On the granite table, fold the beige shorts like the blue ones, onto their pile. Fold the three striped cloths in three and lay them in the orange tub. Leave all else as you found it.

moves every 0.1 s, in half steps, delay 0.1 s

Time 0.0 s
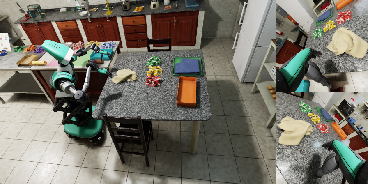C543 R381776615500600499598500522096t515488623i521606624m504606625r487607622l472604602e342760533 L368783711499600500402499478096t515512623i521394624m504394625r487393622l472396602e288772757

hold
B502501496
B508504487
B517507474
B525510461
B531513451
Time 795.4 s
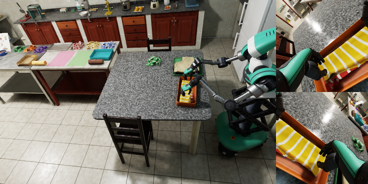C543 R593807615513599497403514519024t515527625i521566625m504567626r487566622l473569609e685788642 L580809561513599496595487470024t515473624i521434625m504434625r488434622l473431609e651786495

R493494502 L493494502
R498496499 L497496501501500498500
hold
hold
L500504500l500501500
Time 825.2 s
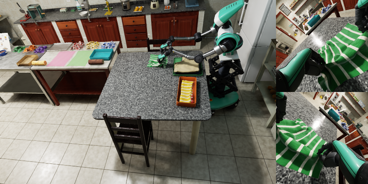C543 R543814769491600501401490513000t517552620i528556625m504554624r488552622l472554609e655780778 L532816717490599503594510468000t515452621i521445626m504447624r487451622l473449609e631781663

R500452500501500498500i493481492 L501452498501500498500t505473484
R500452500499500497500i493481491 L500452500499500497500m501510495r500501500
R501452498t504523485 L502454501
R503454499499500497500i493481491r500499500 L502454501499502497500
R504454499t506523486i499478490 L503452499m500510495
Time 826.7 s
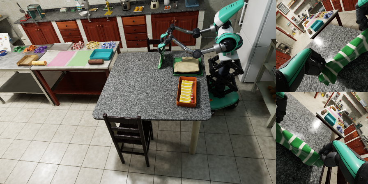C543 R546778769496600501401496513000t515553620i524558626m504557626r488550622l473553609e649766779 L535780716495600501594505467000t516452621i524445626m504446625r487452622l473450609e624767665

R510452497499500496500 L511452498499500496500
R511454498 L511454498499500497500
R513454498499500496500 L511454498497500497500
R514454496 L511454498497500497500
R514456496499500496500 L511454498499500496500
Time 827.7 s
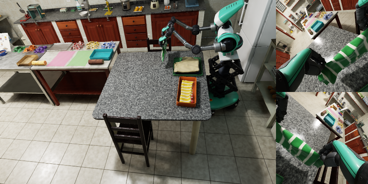C543 R552759767501600500401501513000t515553620i524558626m504557626r488550622l473553609e646755778 L539761715501600499594499467000t516452621i524445626m504446625r487452622l473450609e622755667

hold
R500498500
hold
hold
hold
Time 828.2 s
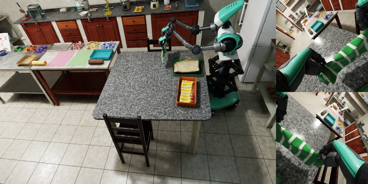C543 R552759767502600500401502513000t515553620i524558626m504557626r488550622l473553609e646754778 L539761715501600499594499467000t516452621i524445626m504446625r487452622l473450609e622755667

hold
hold
hold
hold
hold
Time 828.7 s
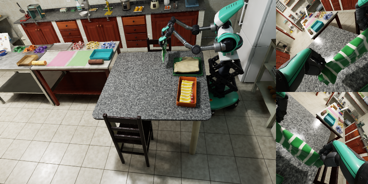C543 R551759767502600500401502513000t515553620i524558626m504557626r488550622l473553609e646755778 L539761715501600499594499467000t516452621i524445626m504446625r487452622l473450609e622755667

hold
hold
hold
hold
hold
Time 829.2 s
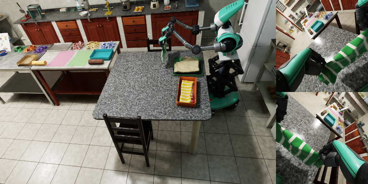C543 R551759767502600500401502513000t515553620i524558626m504557626r488550622l473553609e646755778 L539761715501600499594499467000t516452621i524445626m504446625r487452622l473450609e622755667

hold
hold
hold
hold
hold
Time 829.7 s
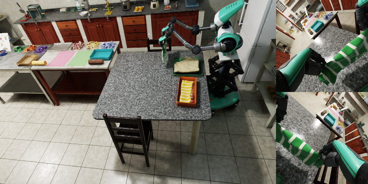C543 R551759767502600500401502513000t515553620i524558626m504557626r488550622l473553609e646755778 L539761715501600499594499467000t516452621i524445626m504446625r487452622l473450609e622755667

hold
hold
hold
hold
hold
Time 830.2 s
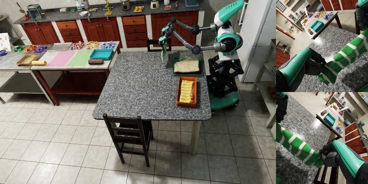C543 R551759767502600500401502513000t515553620i524558626m504557626r488550622l473553609e646755778 L539761715501600499594499467000t516452621i524445626m504446625r487452622l473450609e622755667

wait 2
B500502500
B500508500
B500515500
B500522499
L500500494 B499529499
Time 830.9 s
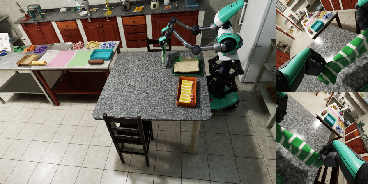C543 R551759766502600500401502513000t515553620i524558626m504557626r488550622l473553609e645755775 L539761713501600499594499467000t516452621i524445626m504446625r487452622l473450609e621755664

B499535499
B499541499
B500546499
B499552499
B499556499
